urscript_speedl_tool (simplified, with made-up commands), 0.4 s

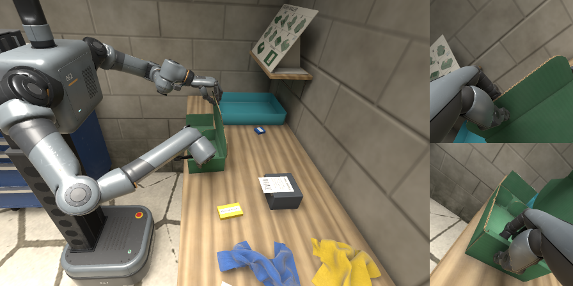R -33 608 675, 1 99 16, -3 -16 99, 0, tips 15 37 123, 24 55 123, 6 46 62, -14 43 57. L 26 393 832, 45 89 5, -88 46 -11, 0, tips 16 -36 124, 24 -50 125, 6 -50 123, -13 -49 121. Base. Camera 662, 3 59 80, 100 -5 0

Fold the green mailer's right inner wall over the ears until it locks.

right: speedl(in_tool([0.000, 0.000, 0.000, 0.00, 0.00, 0.00]), a=5)
right: rq_move(255)
right: set_thumb([0.000, 0.000, 0.000])
right: set_index([0.000, 0.000, 0.000])
right: set_middle([0.000, 0.000, 0.000])
right: set_ring([0.000, 0.000, 0.000])
left: speedl(in_tool([0.000, 0.038, 0.014, 0.67, -0.01, -0.01]), a=5)
left: rq_move(255)
left: set_thumb([0.000, 0.000, 0.000])
left: set_index([0.000, 0.000, 0.000])
left: set_middle([0.000, 0.001, -0.004])
left: set_ring([0.002, 0.001, -0.004])
set_base([0.000, 0.000, 0.000])
